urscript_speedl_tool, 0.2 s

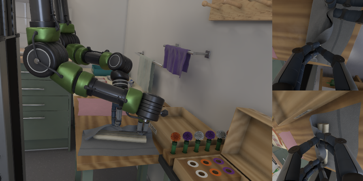R 58 382 795, -2 86 52, 3 52 -85, 0, tips 0 -5 142, 12 6 145, -12 7 145. L -41 372 794, -3 99 14, 20 14 -97, 0, tips 0 4 145, 12 -3 147, -12 -1 146. Camera 455, 3 28 96, 99 -10 0

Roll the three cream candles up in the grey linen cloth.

speedl(in_tool([0.004, 0.032, 0.010, 0.00, 0.00, 0.00]), a=5) # right
rq_move(255) # right
set_thumb([0.000, 0.000, 0.000]) # right
set_index([0.000, 0.000, 0.000]) # right
set_middle([0.000, 0.000, 0.000]) # right
speedl(in_tool([-0.001, 0.032, 0.028, 0.00, 0.00, 0.00]), a=5) # left
rq_move(255) # left
set_thumb([0.000, 0.000, 0.000]) # left
set_index([0.000, 0.000, 0.000]) # left
set_middle([0.000, 0.000, 0.000]) # left
